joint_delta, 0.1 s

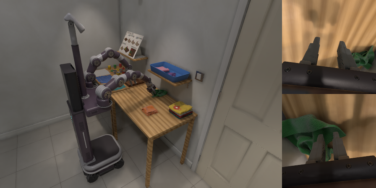R joints -14 71 5 50 -12 29 -67, 699 -52 40, 45 1 -89, -89 0 -45, 21. L joints -3 28 25 85 7 28 -93, 542 150 122, 24 -7 -97, 97 0 24, 41. Torso joints 648. Base. Camera -291 -1288 951, 47 72 -50, 84 -54 2

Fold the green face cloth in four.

R500527494477500500500500 B500500500
